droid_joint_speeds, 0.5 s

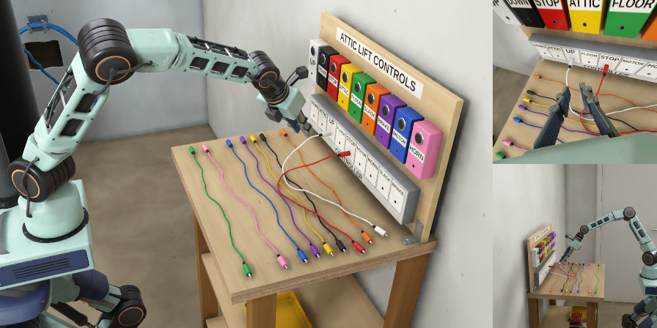R joints 40 31 50 94 -8 30 -27, 678 49 147, 54 31 -79, 51 -86 1, 25. Torso joints 268. Base. Camera 159 -1032 823, 27 79 -55, 95 -32 0

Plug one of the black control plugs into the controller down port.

[0.02, 0.30, 0.31, -0.19, -0.04, 0.35, -0.59, 0.82, 0.000, 0.000, 0.000, 0.000]
